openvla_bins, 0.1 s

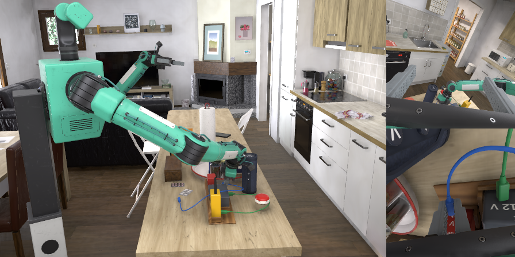R 156 262 1687, -17 79 59, -8 58 -81, 12. L -97 -347 1853, 78 21 -59, -62 4 -79, 110. Base. Camera 767, -3 -96 -27

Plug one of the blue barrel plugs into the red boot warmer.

127 130 130 129 122 126 0 128 128 128 128 128 128 255 128 128 128
